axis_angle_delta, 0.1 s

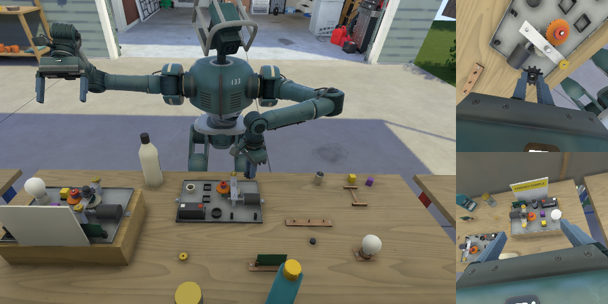R 426 -467 408, 72 7 -69, 9 -100 0, 110. L 434 116 130, 0 0 -100, -89 -45 0, 20. Base. Camera 1108 22 743, -79 1 -61, 0 100 2

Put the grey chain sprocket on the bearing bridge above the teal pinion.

left position: 0.3 -4.2 0.7; rotation: -0.38 -0.89 -0.24 0.1; gripper: 1.5
base: 0.0 0.0 0.0
